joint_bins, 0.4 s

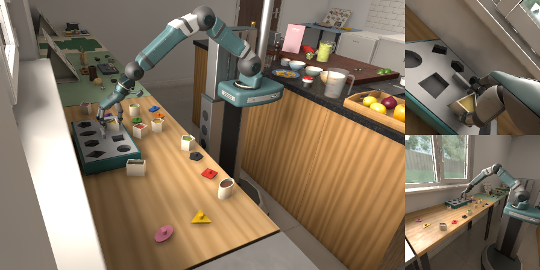R joints 93 45 84 13 -1, 36 -680 79, -2 -1 -100, -4 -100 1, 41, tips 15 16 124, 24 73 126, 6 70 126. Torso joints 635. Base. Camera 1151 -928 643, -74 47 -48, 51 86 5

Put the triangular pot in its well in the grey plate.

128 128 128 128 128 159 128 124 128 128 136 128 128 138 127 128 128 128 128
